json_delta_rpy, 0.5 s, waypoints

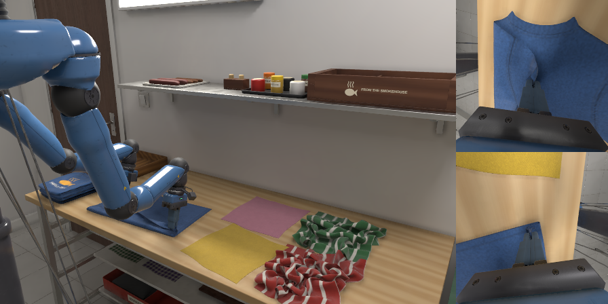R 450 -170 36, -26 -1 -97, -97 -3 26, 3. L 524 178 44, -33 -1 -94, 94 3 -33, 4. Base. Camera -499 -1032 724, 80 51 -30, 53 -85 -2

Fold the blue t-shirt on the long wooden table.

{"right": {"position": {"x": 1.4, "y": -0.7, "z": -1.4}, "rotation": {"roll": 0.1, "pitch": 0.9, "yaw": 0.0}, "grip": 0.01}, "left": {"position": {"x": 3.7, "y": 0.4, "z": -6.7}, "rotation": {"roll": -0.3, "pitch": 2.2, "yaw": 0.0}, "grip": 0.00}}
